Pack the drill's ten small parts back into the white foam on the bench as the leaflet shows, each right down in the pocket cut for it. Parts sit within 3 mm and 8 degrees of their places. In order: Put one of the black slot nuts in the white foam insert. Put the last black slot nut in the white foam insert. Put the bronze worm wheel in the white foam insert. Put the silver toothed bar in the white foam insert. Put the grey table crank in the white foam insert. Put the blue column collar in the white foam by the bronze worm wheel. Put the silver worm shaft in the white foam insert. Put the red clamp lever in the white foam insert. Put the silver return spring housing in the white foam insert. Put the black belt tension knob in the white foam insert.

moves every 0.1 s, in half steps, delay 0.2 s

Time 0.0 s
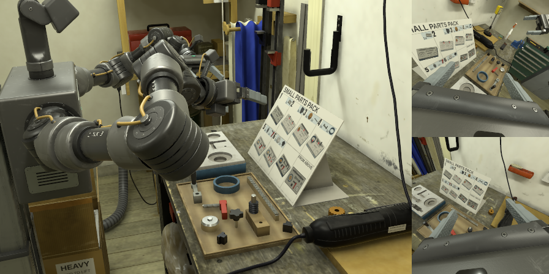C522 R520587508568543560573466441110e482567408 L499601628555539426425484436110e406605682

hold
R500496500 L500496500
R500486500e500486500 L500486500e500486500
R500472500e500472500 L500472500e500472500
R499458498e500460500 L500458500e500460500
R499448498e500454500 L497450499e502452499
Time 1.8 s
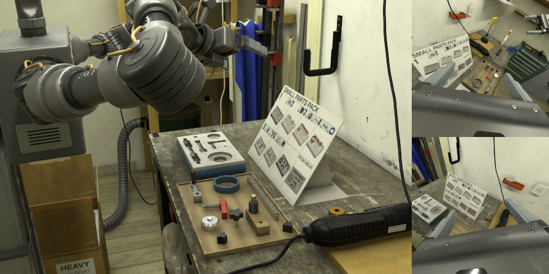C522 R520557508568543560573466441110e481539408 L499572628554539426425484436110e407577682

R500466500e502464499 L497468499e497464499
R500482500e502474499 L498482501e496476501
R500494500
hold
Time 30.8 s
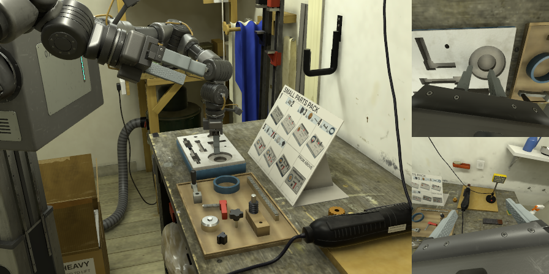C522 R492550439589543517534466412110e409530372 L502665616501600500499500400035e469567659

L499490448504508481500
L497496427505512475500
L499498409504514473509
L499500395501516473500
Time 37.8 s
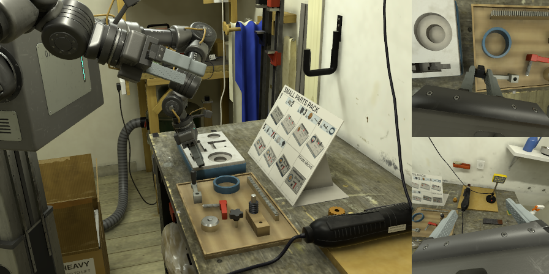C522 R492550439589543517534466412110e409530372 L488660584532595499501498400025e490568633

L483500600495478525500
L485506585493482522500
L488514568492486520500
L492524549494490516500
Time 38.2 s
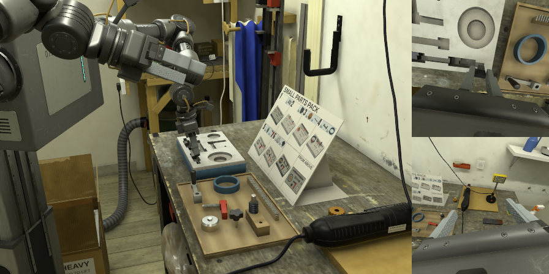C522 R492550440589543517534466412110e408530372 L484660605516599501518498402025e472564656

L495528532493492512500
L498522518
L500512507499498503500
hold
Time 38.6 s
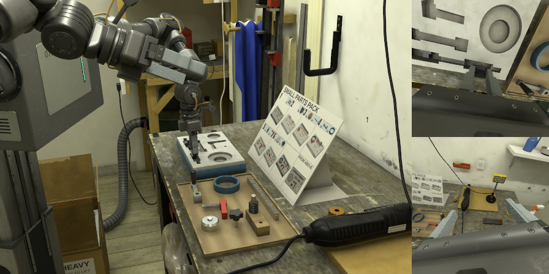C522 R492550439589543517534466412110e408530372 L482665614506600497525495403025e461563665

hold
hold
L500500500
hold
L498504501
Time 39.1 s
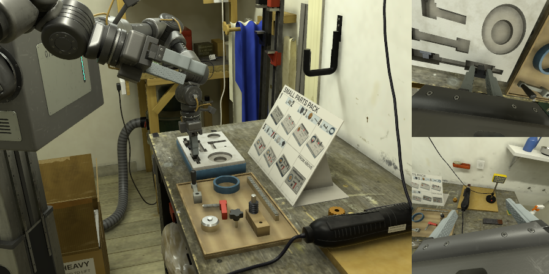C522 R492550439589543517534466412110e409530372 L482665615505600497526496403025e460563665

L498508501499502498500
L500512500
L500512500
L500512500
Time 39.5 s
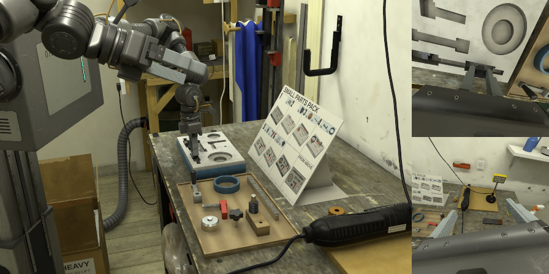C522 R492550439589543517534466412110e409530372 L482667615506600497525495403025e460564665

L500512500
L500512500
L500510500
L500510500
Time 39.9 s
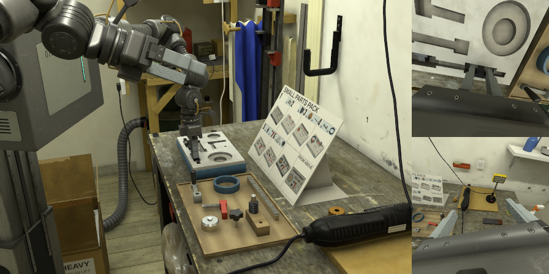C522 R492550439589543517534466412110e409530372 L483669615506600497525495403025e460565665

L500512500
L500512500
L500510500
L498508501
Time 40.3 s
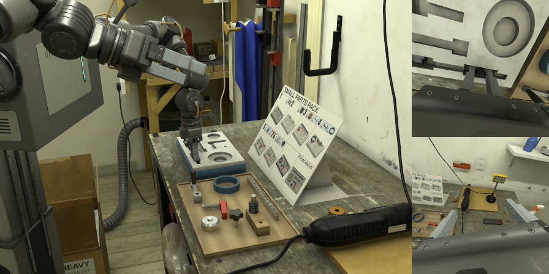C522 R492550439589543517534466412110e409530372 L483672615506600497525495403025e461566664

L497506502
L497506502501500502500
L498504501502500503500
L499506498503500505500
